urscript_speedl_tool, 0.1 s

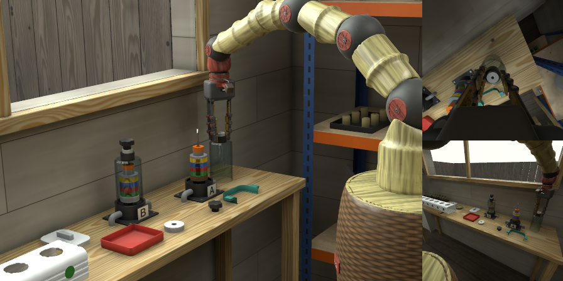R 18 538 2159, 0 100 1, 91 0 41, 38. Base. Camera 695, -1 25 97, 100 2 0

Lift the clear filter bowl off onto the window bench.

speedl(in_tool([0.000, 0.000, 0.000, 0.00, 0.00, 0.00]), a=5)
rq_move(151)
set_base([0.000, 0.000, 0.00])
